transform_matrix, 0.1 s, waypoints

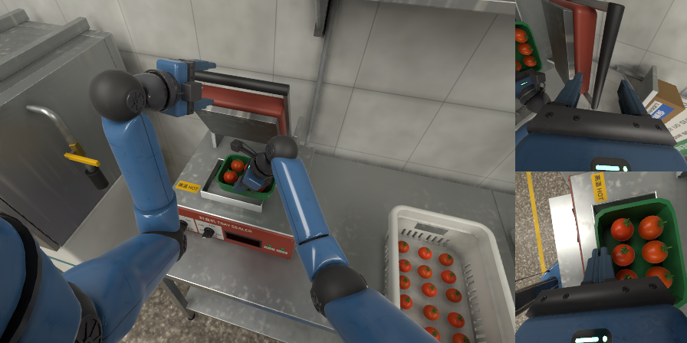R 562 220 257, 2 53 -85, 100 0 2, 3. L 579 282 578, 90 -18 -40, 41 -1 91, 65. Camera 105 23 903, 62 19 -76, 29 -96 0
right matrix: -0.010 1.000 0.017 0.562 0.848 -0.001 0.530 0.220 0.530 0.020 -0.848 0.257; gripper: 0.003
left matrix: 0.165 0.408 0.898 0.579 0.984 -0.006 -0.178 0.282 -0.067 0.913 -0.403 0.578; gripper: 0.065

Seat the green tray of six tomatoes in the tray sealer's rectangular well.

right matrix: -0.013 0.999 0.030 0.569 0.847 -0.005 0.531 0.248 0.531 0.032 -0.847 0.252; gripper: 0.000
left matrix: 0.164 0.416 0.894 0.578 0.985 -0.013 -0.175 0.281 -0.061 0.909 -0.412 0.577
